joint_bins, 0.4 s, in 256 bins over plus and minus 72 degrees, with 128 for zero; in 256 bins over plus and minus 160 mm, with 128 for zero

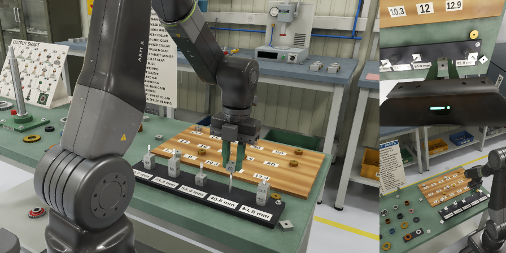R joints 7 27 107 0 47 -7, 426 -109 89, 0 0 -100, 0 -100 0, 23. Torso joints 381. Base. Camera -254 -365 468, 81 45 -37, 50 -87 2

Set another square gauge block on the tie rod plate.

128 132 130 128 122 128 1 128 128 128 128
